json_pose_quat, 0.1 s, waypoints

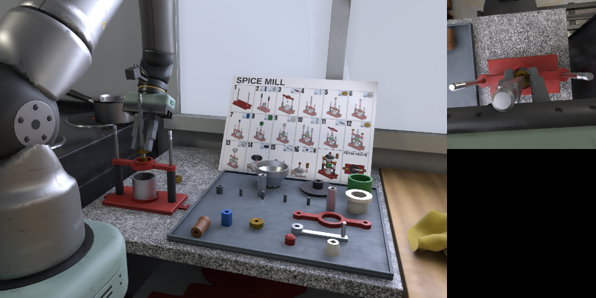R 488 78 145, -46 0 -89, 0 100 0, 23. Camera -289 -352 414, 91 27 -30, 29 -96 1
{"arm": {"position": [0.488, 0.078, 0.145], "rotation": [0.238, -0.002, -0.971, 0.000], "gripper": 0.023}}

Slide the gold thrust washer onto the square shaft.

{"arm": {"position": [0.489, 0.078, 0.137], "rotation": [0.232, -0.007, -0.973, -0.002], "gripper": 0.000}}
